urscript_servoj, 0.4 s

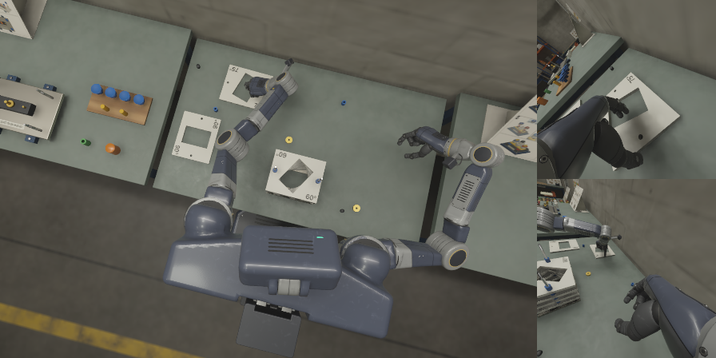R joints 71 77 -62 76 110 -94 -24, 460 -332 290, -27 32 -91, 77 64 0, 19, tips 16 23 124, 15 71 125, 6 44 74, -10 40 66, -22 39 60. L joints 3 60 -52 33 7 -92 105, 640 217 34, 0 0 -100, -17 -99 0, 76, tips 15 -1 124, 24 -93 125, 6 -92 125, -10 -40 66, -22 -39 60. Torso joints 604. Base. Camera 142 65 1278, 11 2 -99, 24 -97 0
servoj([1.2329, 1.3497, -1.0849, 1.3251, 1.9275, -1.6470, -0.4105]) # right
rq_move(204) # right
set_thumb([0.016, 0.023, 0.124]) # right
set_index([0.015, 0.071, 0.125]) # right
set_middle([0.006, 0.044, 0.074]) # right
set_ring([-0.010, 0.040, 0.066]) # right
set_little([-0.022, 0.039, 0.060]) # right
servoj([0.0453, 1.0515, -0.8999, 0.5752, 0.1297, -1.6091, 1.8278]) # left
rq_move(53) # left
set_thumb([0.015, -0.001, 0.124]) # left
set_index([0.024, -0.093, 0.125]) # left
set_middle([0.006, -0.092, 0.125]) # left
set_ring([-0.010, -0.040, 0.066]) # left
set_little([-0.022, -0.039, 0.060]) # left
set_torso([0.604])
set_base([0.000, 0.000, 0.0000])

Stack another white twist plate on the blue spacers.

rq_move(203) # right
set_thumb([0.015, 0.023, 0.124]) # right
set_index([0.015, 0.070, 0.125]) # right
set_middle([0.006, 0.044, 0.073]) # right
set_little([-0.021, 0.039, 0.060]) # right
servoj([0.0229, 1.0373, -0.8955, 0.5138, 0.1237, -1.5498, 1.8450]) # left
set_middle([0.006, -0.093, 0.125]) # left
set_little([-0.021, -0.039, 0.060]) # left
set_base([0.000, 0.000, 0.0003])
